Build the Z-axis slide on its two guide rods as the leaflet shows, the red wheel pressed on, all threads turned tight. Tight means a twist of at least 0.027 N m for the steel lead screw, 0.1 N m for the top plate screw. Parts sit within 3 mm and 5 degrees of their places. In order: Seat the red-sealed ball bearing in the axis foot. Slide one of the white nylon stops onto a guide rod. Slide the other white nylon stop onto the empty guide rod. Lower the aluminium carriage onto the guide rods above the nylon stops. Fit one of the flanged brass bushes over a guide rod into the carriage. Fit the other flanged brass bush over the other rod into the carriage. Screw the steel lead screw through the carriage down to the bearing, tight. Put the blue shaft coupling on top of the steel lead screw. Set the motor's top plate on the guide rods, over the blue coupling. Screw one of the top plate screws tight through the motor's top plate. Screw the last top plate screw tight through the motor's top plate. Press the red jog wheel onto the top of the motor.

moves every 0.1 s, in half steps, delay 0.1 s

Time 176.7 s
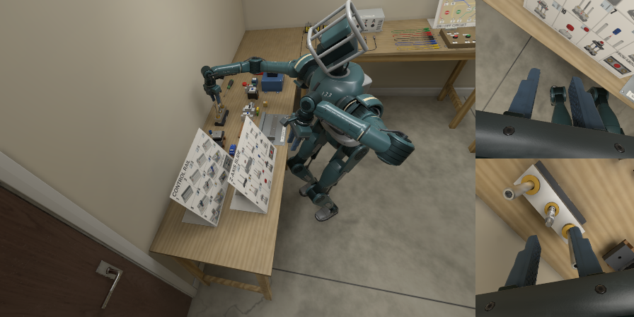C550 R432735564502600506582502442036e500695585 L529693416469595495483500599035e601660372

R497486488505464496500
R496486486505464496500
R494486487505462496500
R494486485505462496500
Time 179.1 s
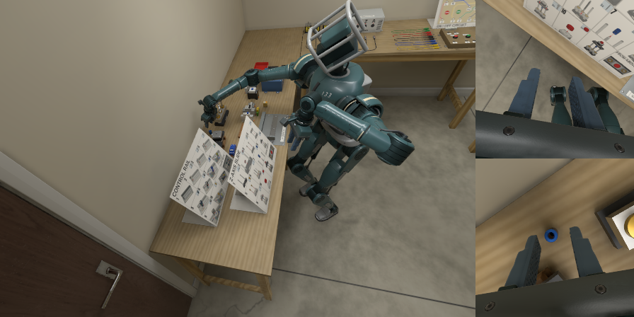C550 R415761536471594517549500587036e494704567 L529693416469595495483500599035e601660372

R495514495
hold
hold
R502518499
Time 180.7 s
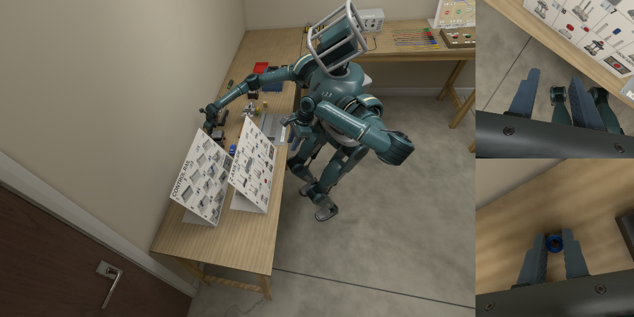C550 R414772535469594515545501589019e494708565 L529693416469595495483500599035e601660372

R500498500
R505482503500498500500
R510460506500496500500
R522438511500494500500
R535424513500492500500
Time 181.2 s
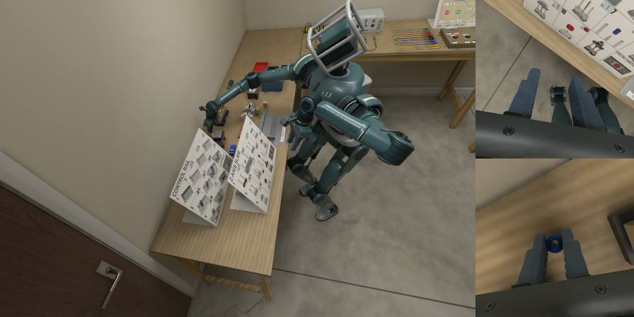C550 R416764536469594514543501590019e495705571 L529693416469595495483500599035e601660372

R542416518500490500500
R545412519499488498500
R546410518499488498500
R545412521499490498500e522462550
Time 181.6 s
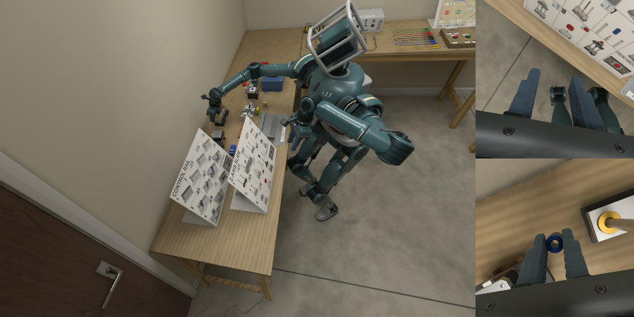C550 R426745540467594512535501594019e499698584 L529693416469595495483500599035e601660372

R542420532499492498500e523466548
R539430545500494500500e528472550
R534446563500498500500
R528464579
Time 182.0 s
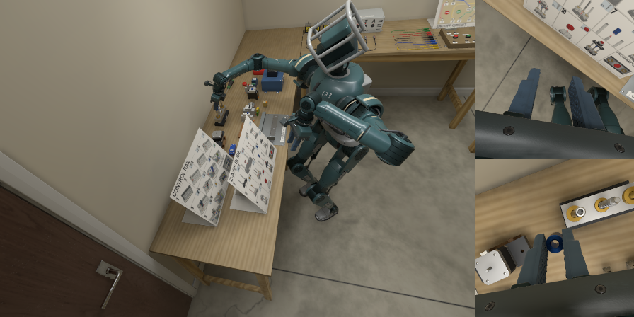C550 R434730549467594510531501595019e506692596 L529693416469595495483500599035e601660372

R518492580499496498500
R509516572502490499500
R503526555502490499500
R499524535500492500500
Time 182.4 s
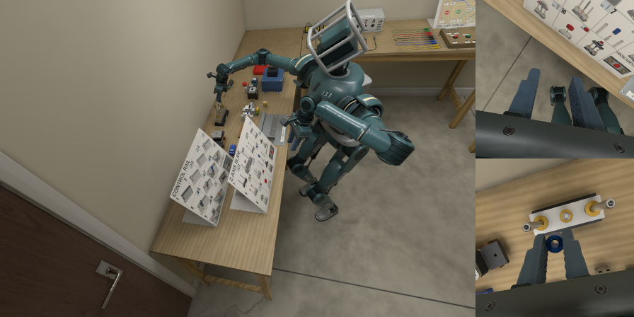C550 R437731565467594509526500597019e514692605 L529693416469595495483500599035e601660372

R498516517500494500500
R500506506
hold
hold
R483504505
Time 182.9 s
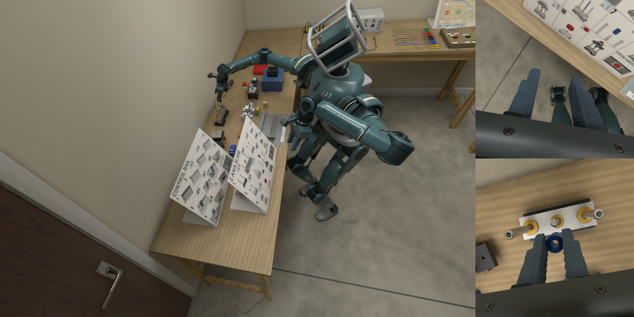C550 R437733567467594508523500597019e516693606 L529693416469595495483500599035e601660372

R469508507
R474514505
R488518503
R496518501
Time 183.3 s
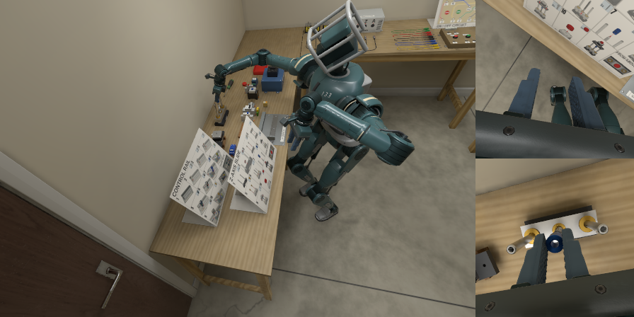C550 R432736568467594508523500597019e513694604 L529693416469595495483500599035e601660372

R498516501
R500516500
R500516500
R500510500
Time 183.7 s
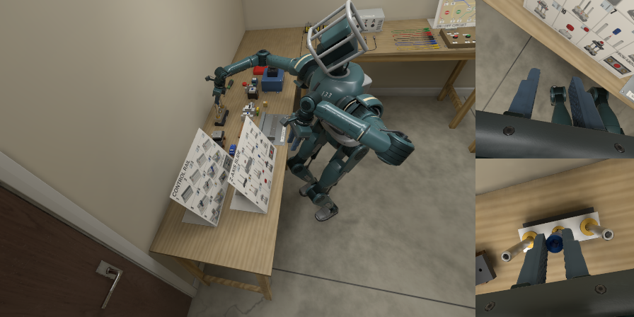C550 R432739568467594508524500597019e513695604 L529693416469595495483500599035e601660372

hold
hold
R500502500500500500517
hold
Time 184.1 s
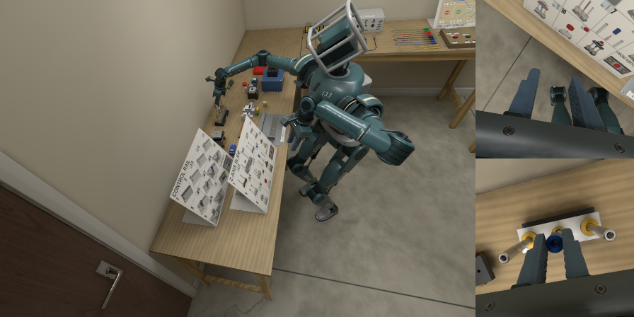C550 R432740568466594508524500597024e513695604 L529693416469595495483500599035e601660372

hold
R500500500
R500496500
R502480499
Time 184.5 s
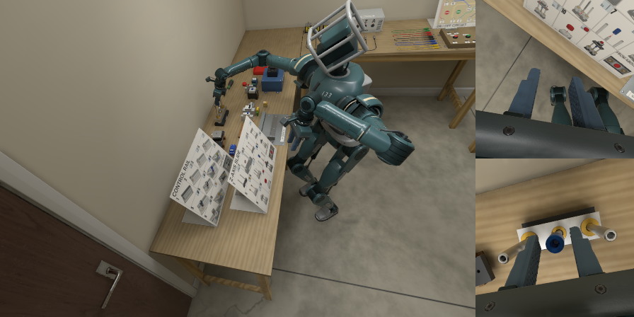C550 R432740568466594508524500597036e513695604 L529693416469595495483500599035e601660372

R505458495
R513442480499500498500
R520442459498498494540
R523472432496494486540
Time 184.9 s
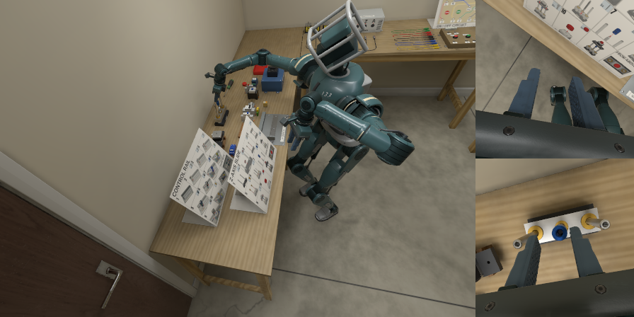C550 R434729564468594507523500597037e512692603 L529693416469595495483500599035e601660372

R519504412496492478540
R514526401496492476532e453500440
R509532398496492476500e455498435
R502534402497492480500e455508425
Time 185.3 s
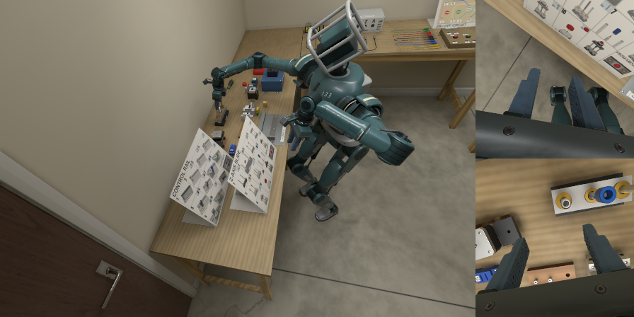C550 R438733543484599503517500599073e503692591 L529693416469595495483500599035e601660372

R494536404497492482500e460512422
R487544406496494486500
R480546410497496490500
R479546415499496490500
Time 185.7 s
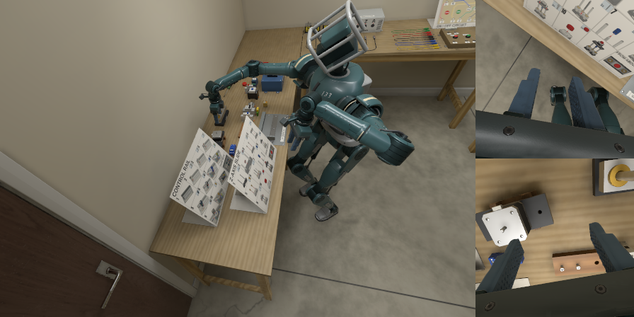C550 R435741523495600501513500599078e495695572 L529693416469595495483500599035e601660372

R478540421500496492500
R484532440498498494500
R489522459
R492512479
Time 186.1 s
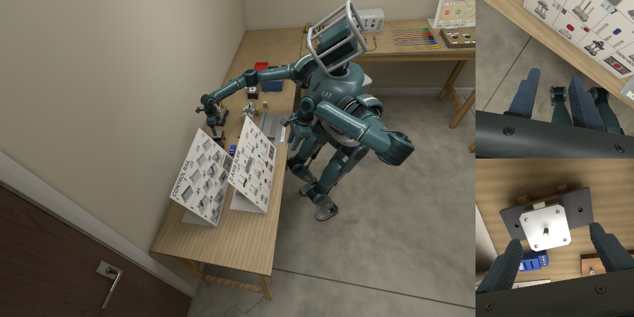C550 R432748510500600500511500599078e492697556 L529693416469595495483500599035e601660372

R496504495500498500500
hold
hold
R500516500
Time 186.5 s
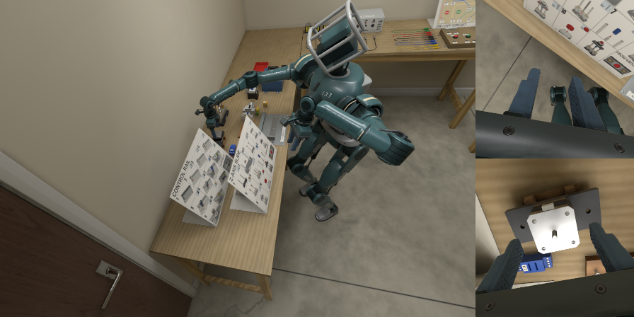C550 R432749509500600500510500600078e491697554 L529693416469595495483500599035e601660372

R498532501500496500500
R498542501
R498542501
R501536502
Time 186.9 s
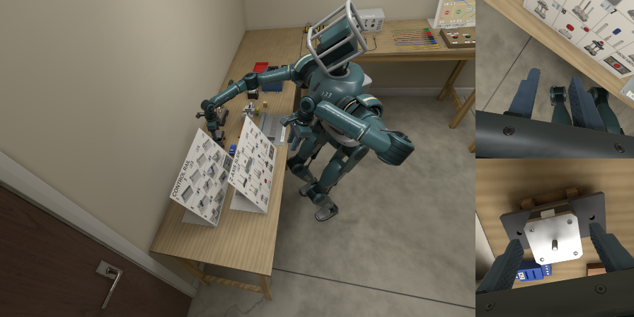C550 R431757509500600500508500600078e492701554 L529693416469595495483500599035e601660372

R501524502
R500514500
hold
hold
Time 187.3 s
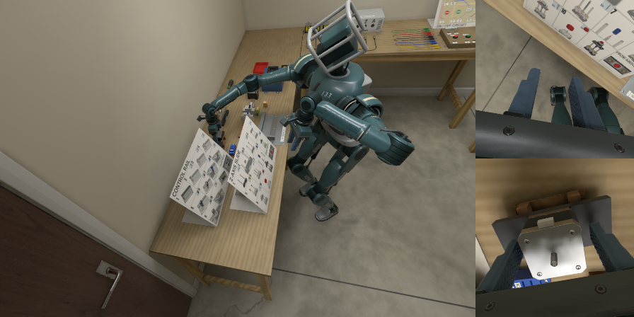C550 R431761509500600500508500600078e492702553 L529693416469595495483500599035e601660372

R500498500500500500460
R500498500500500500460
R500498500500500500460
R500500500500500500460
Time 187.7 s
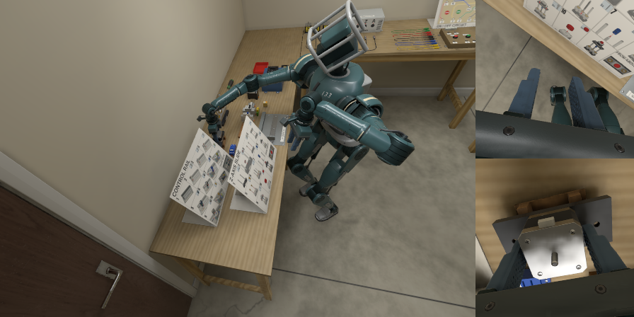C550 R431760509500600500508500600057e492702553 L529693416469595495483500599035e601660372

R499500502500500500460
R499500502500500500490
R498496501500500500490
R500478500500500500490
R501454504
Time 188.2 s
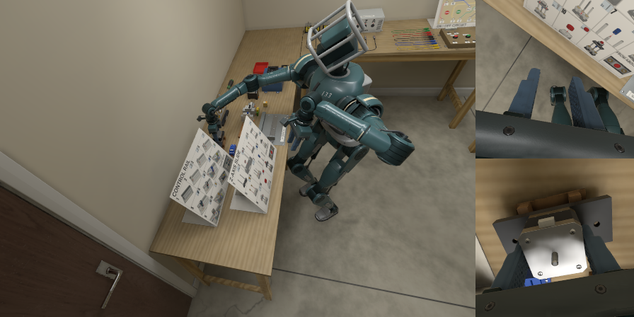C550 R431760509500600500508500600057e492702554 L529693416469595495483500599035e601660372

R506428523499504502500
R513414548498506501500
R521420571500506500500
R528430581500506500500
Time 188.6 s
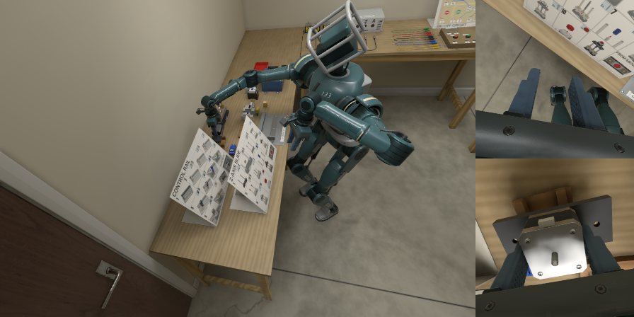C550 R433747516500600500511500599057e493696565 L529693416469595495483500599035e601660372

R533440589
R533440590498504501500
R535442590
R535442590500504500500
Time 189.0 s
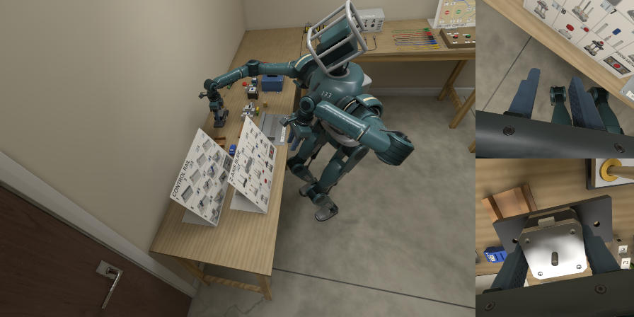C550 R440735536500600500514500599057e499692584 L528693416469595495483500599035e601660372

R535442590
R529446590500504500500
R507456585500506500500
R484468577499506498500
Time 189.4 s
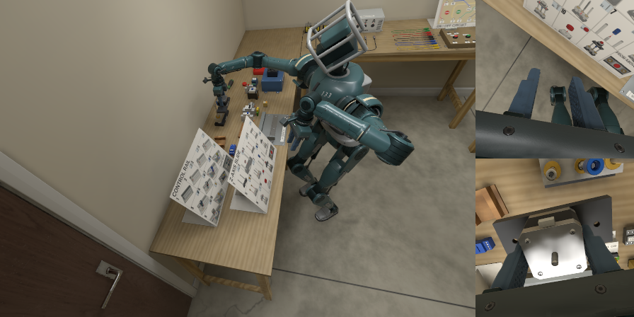C550 R446724555500600500517500599057e507689597 L529693416469595495483500599035e601660372

R472480557499506498500
R471488539500506500500
R484492519501504502500
hold
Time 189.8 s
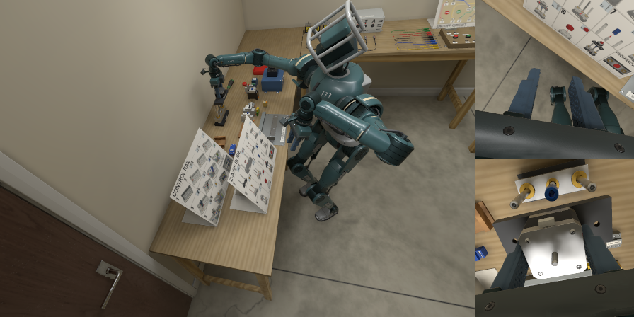C550 R440722567500600500522500598057e506688596 L528693416469595495483500599035e601660372

hold
hold
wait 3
R501492498
hold
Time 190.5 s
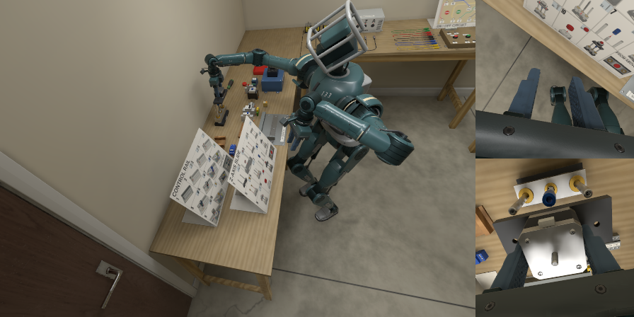C550 R440722567500600500522500598057e506688596 L528693416469595495483500599035e601660372

hold
hold
R486494504
R471496508
R467498507
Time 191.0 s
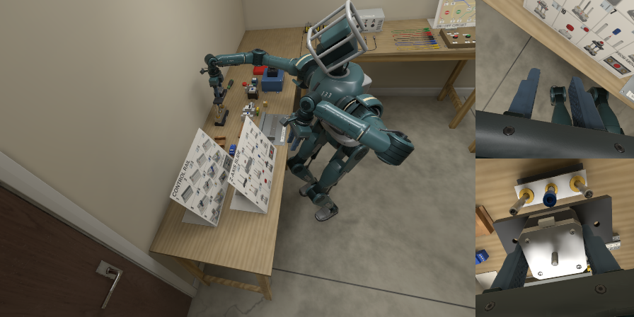C550 R438722567500600499522501598057e505688593 L529693416469595495483500599035e601660372

R471500506
R482504503
R494508502
R500512500
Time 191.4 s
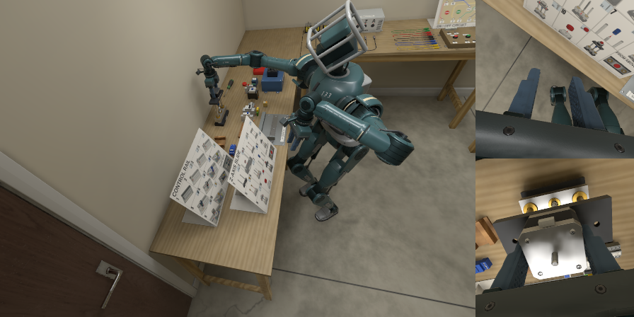C550 R432724568500600500522500598057e502688590 L528693416469595495483500599035e601660372

R502510499
R502510499
R502508499
hold
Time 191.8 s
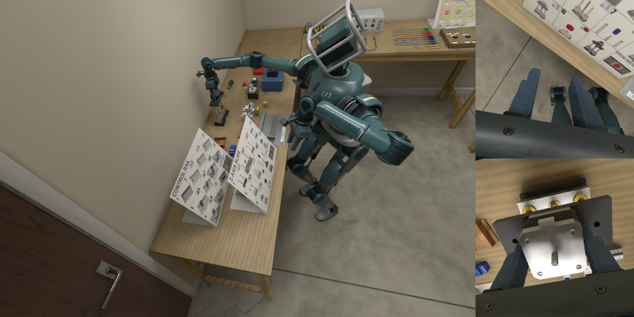C550 R432727568500600500522500598057e503689591 L529693416469595495483500599035e601660372

R502502499
hold
hold
R500494500500500500500
hold
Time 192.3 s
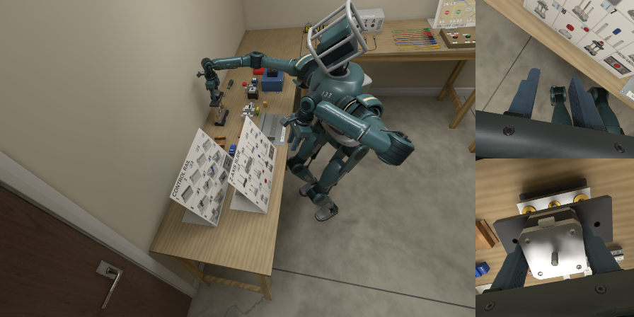C550 R433727568500600500522500598057e503689591 L529693416469595495483500599035e601660372

hold
hold
hold
hold
hold
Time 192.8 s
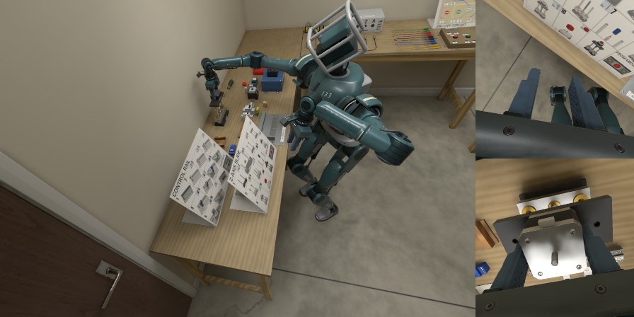C550 R432727568500600500522500598057e503689591 L529693416469595495483500599035e601660372

hold
R502498499500500500521
hold
hold
hold
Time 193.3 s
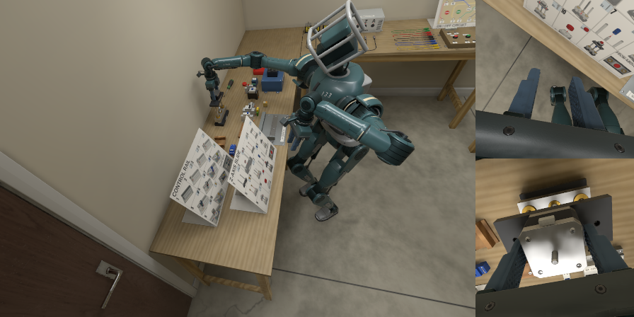C550 R433727568499600500522500598075e503689591 L529693416469595495483500599035e601660372

R500498500
R500482500
R504464499500496500500
R522452496500486500500
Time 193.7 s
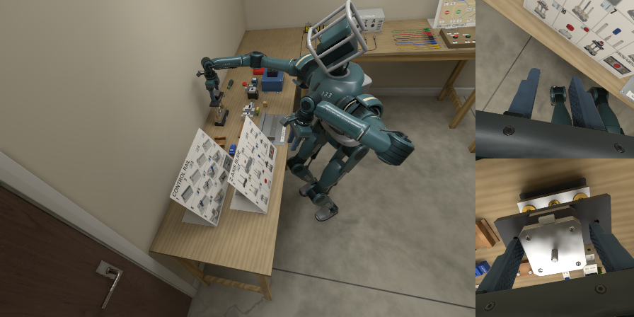C550 R433724568500600500522500598078e503688590 L529693416469595495483500599035e601660372

R541450491500476500460
R553458490500470500460
R556468485499464498460e525492532
R554486477499462498460e522490529
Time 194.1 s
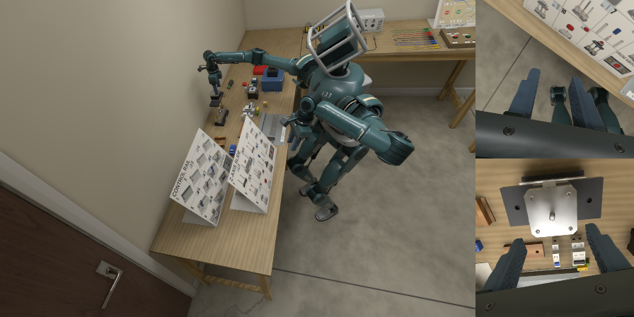C550 R442714566499600500503500600061e507685597 L529693416469595495483500599035e601660372

R547506468500462500468e517498522
R538528458500462500500
R532546450499462498500
R526558445499462498500
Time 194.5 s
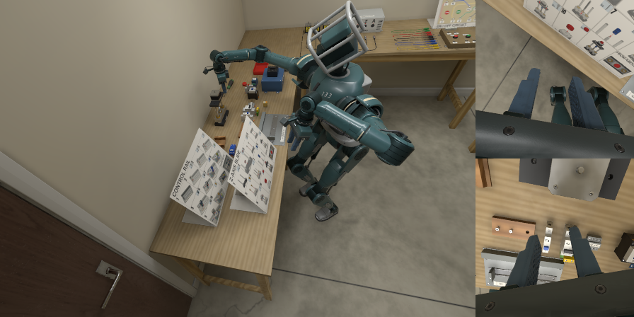C550 R452717559499600500474500597025e510687600 L529693416469595495483500599035e601660372

R524562444500462500500
R524564444500464500500
R525564446500464500500
R526568445500462500500
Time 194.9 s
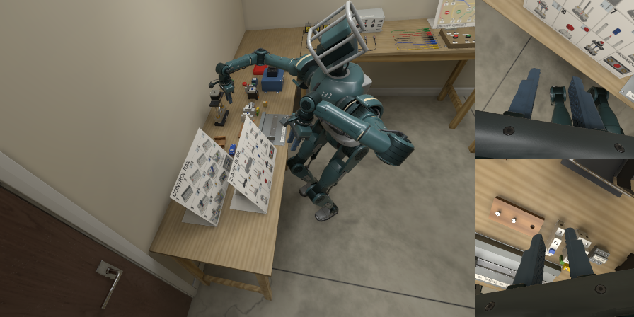C550 R457731547500600501448499586024e509691599 L529693416469595495483500599035e601660372

R529572448498462501500
R534578451498462501500
R538580456500462500500
R537580461500464500500
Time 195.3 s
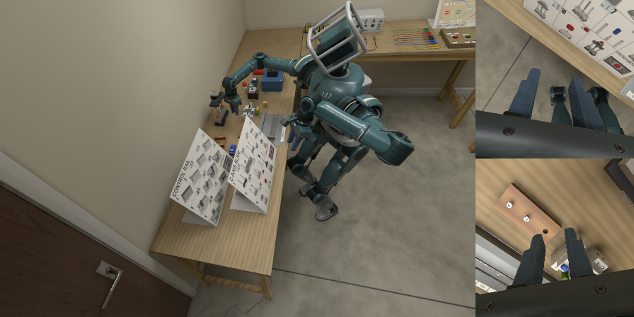C550 R464747536499600500426500567024e508697597 L529693416469595495483500599035e601660372

R534576466499468498500
R528560474500476500500
R518542483500484500500
R508520492500492500500
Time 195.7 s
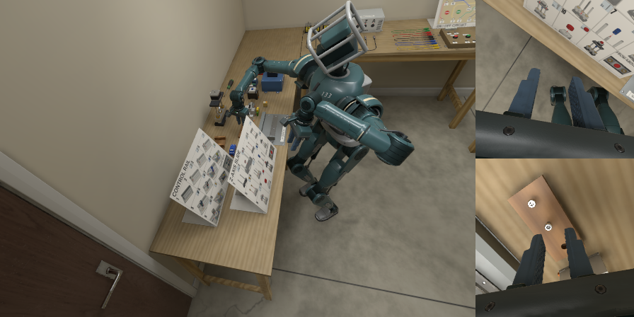C550 R471762529500600500413500550024e507702595 L529693416469595495483500599035e601660372

hold
hold
hold
R500500500
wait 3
R499514502
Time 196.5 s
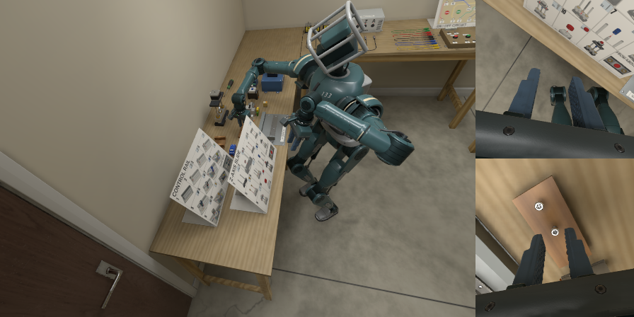C550 R472763529500600500412500548024e507702595 L529693416469595495483500599035e601660372

R499528502
R501530502
R500522500
R500512500
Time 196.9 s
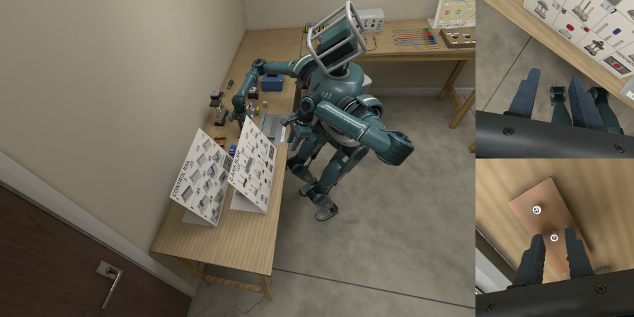C550 R472768529500600500412500548024e507704595 L529693416469595495483500599035e601660372

hold
hold
R500500500500500500476
hold
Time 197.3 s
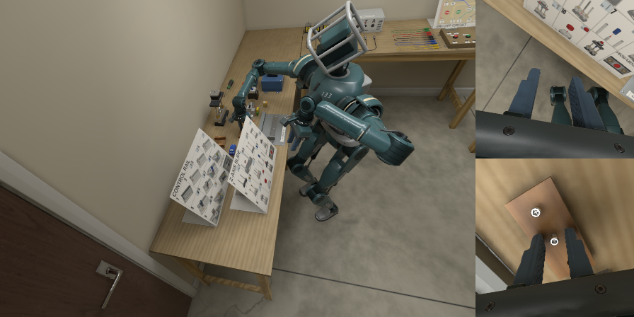C550 R472769529500600500412500548020e507704595 L529693416469595495483500599035e601660372

hold
hold
hold
hold
R500476500
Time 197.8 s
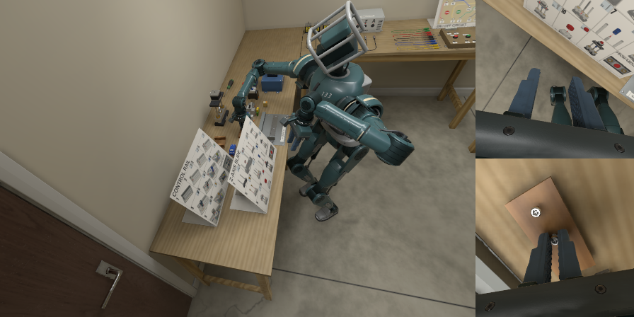C550 R472769529500600500412500548009e507704595 L529693416469595495483500599035e601660372

R496454501500498500500
R487444506500486500500
R478444510500474500500
R471446514499468498500
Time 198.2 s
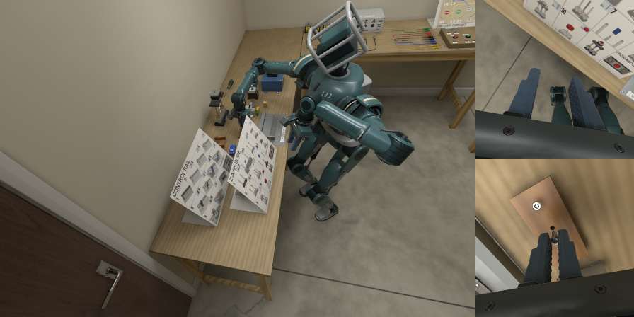C550 R470760530500600500409500542009e507701595 L529693416469595495483500599035e601660372

R467448517499464498500
R465448518500462500500
R464450520500462500500
R461448523500462500500
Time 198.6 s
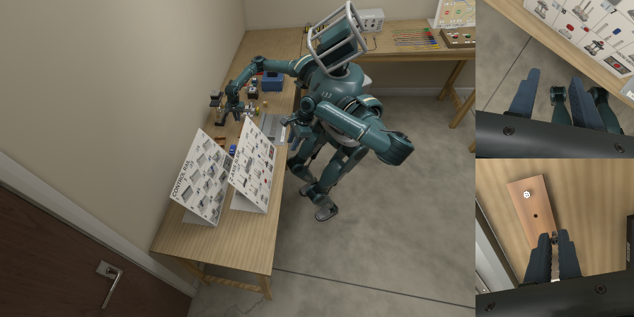C550 R463748533500600500401500516009e506697595 L529693416469595495483500599035e601660372

R459448526500462500500
R458448530500462500500
R456446535501462502500
R452448538501462502500
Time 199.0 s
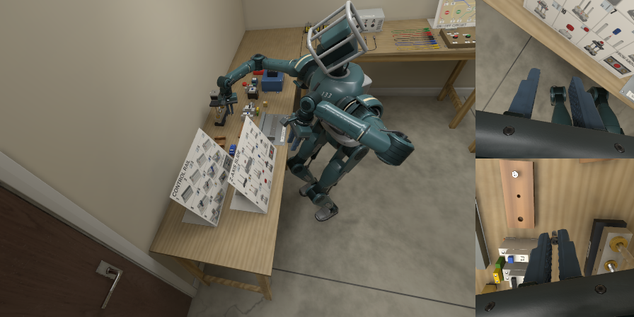C550 R454737539500600499401500487009e505693593 L529693416469595495483500599035e601660372

R449448541500462500500
R451452540500462500500
R452458538500462500500
R453470534502460501500
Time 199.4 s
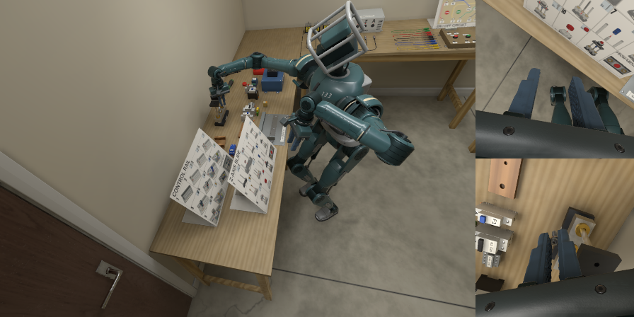C550 R443726548500600499408500460009e502689590 L529693416469595495483500599035e601660372

R456482529502460501500
R459492526500464500500
R465498522500468500500
R471502516501474502500
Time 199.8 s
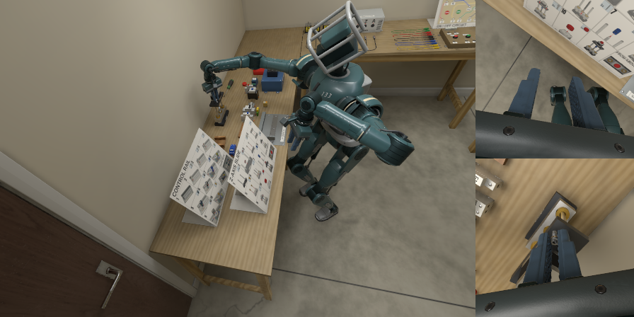C550 R433723554501600500423500437009e499686584 L529693416469595495483500599035e601660372

R480502510501480502500
R489500507
hold
R500500500500500500500
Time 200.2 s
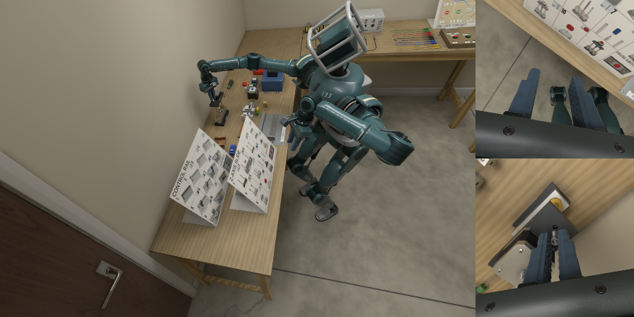C550 R430723556500600500431500428009e498686582 L529693416469595495483500599035e601660372

hold
R502502499
R501510498
R501518496
R499520498
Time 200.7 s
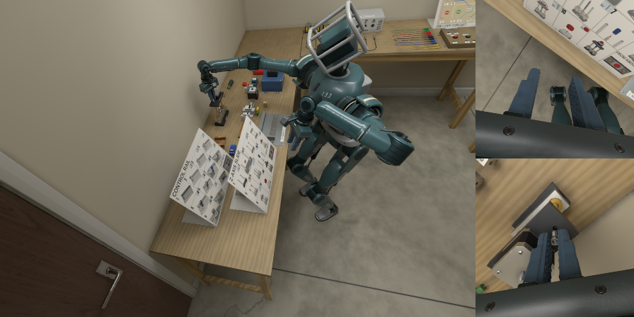C550 R430725555500600500431500428009e498687582 L529693416469595495483500599035e601660372

R500518500
R500518500
R500516500
R500516500
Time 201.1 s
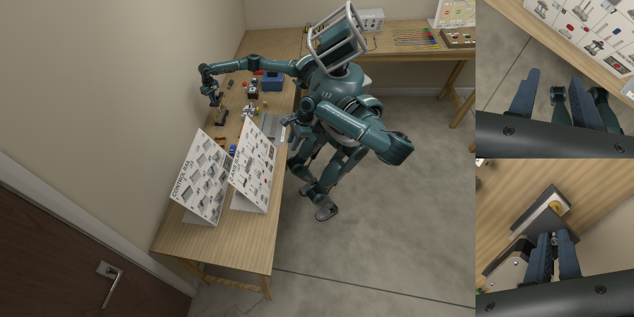C550 R430728555500600500431500428009e499688583 L529693416469595495483500599035e601660372

R500516500
R500512500
hold
hold
R499504498500544500500
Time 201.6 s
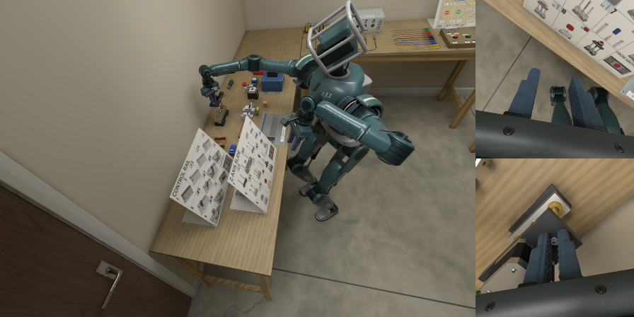C550 R430730556500600500431500428009e499689583 L529693416469595495483500599035e601660372

R499504498500588500500
R499504498500606500500
R500504500500608500500
R500504500500608500500e501498502
